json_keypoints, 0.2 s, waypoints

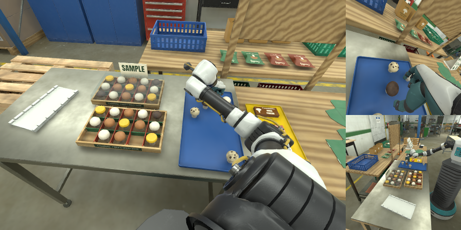R 388 -621 931, 0 0 -100, 4 -100 0, 41, tips 15 8 124, 15 85 125, 7 44 74, -10 41 66, -21 39 59. Base. Head -43 46. Camera 61 -61 1471, 49 -47 -73, -68 -73 1
{"arm": {"points": [388.6, -621.4, 1051.4, 386.9, -590.2, 931.6, 389.4, -651.6, 931.3], "thumb": [14.6, 8.2, 124.3], "index": [14.9, 85.5, 125.4], "middle": [6.7, 43.7, 73.7], "ring": [-9.7, 40.7, 65.6], "little": [-21.3, 38.9, 59.3]}, "base": [0.0, 0.0, 0.000], "head": [-0.751, 0.800]}

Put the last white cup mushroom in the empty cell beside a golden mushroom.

{"arm": {"points": [366.3, -665.2, 1050.9, 369.8, -633.9, 931.1, 362.3, -694.8, 930.7], "thumb": [14.5, 8.0, 124.3], "index": [14.9, 85.8, 125.2], "middle": [6.7, 43.7, 73.4], "ring": [-9.7, 40.7, 65.8], "little": [-21.0, 39.3, 58.4]}, "base": [0.0, -0.1, 0.000], "head": [-0.748, 0.800]}
